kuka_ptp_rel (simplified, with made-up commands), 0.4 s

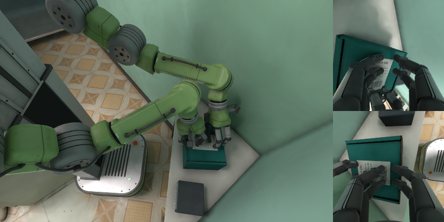R joints -30 -13 38 78 129 114 -10, 471 -42 122, 27 -12 -96, -96 -3 -26, 14, tips 19 -15 147, 18 15 147, -18 15 146, -18 -15 147. L joints -15 -2 52 40 53 -85 144, 561 -45 128, 18 -51 -84, 28 -79 54, 20, tips 18 18 147, 18 -18 147, -18 -18 147, -18 18 147. Torso joints 751. Base. Camera 352 -270 701, 1 52 -85, 100 5 4

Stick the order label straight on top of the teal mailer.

R: PTP_REL {A1 2.26, A2 -7.56, A3 4.23, A4 8.10, A5 -0.44, A6 2.00, A7 -4.68}
R: SET_middle({middle_x 0.0, middle_y -1.1, middle_z -0.1})
L: PTP_REL {A1 -0.12, A2 -0.72, A3 1.03, A4 0.46, A5 0.12, A6 -0.77, A7 0.77}
L: GRIP(36.8)
